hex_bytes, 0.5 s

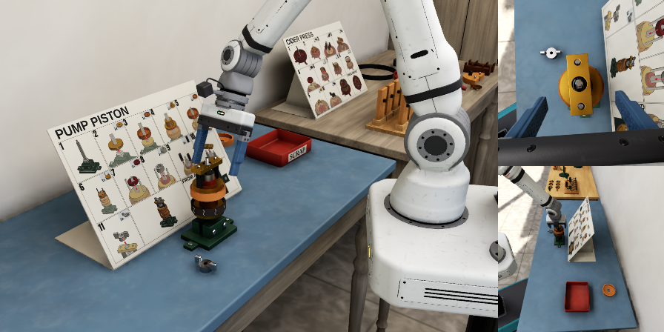R -70 484 1021, -25 91 -34, -81 0 58, 90. Base. Camera 647, 0 43 90, 100 0 0

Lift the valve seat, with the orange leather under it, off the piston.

80E8039C78008008002EC800800800
